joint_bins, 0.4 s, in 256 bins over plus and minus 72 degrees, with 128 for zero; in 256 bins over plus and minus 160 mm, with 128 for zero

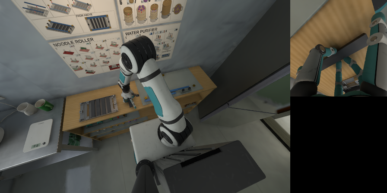R joints -23 39 115 0 25 -68, 485 182 814, 0 -1 -100, -2 100 -1, 30, tips 0 -22 146, 108 -35 134, 13 19 146, -13 19 146, -108 -35 133. Torso joints 701. Base. Camera 7 168 1631, 49 -15 -86, -30 -96 0

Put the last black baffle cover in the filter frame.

128 121 130 128 133 128 24 128 128 128 123 130 132 128 128 128 128 128 128 134 130 132 128 128 128 128
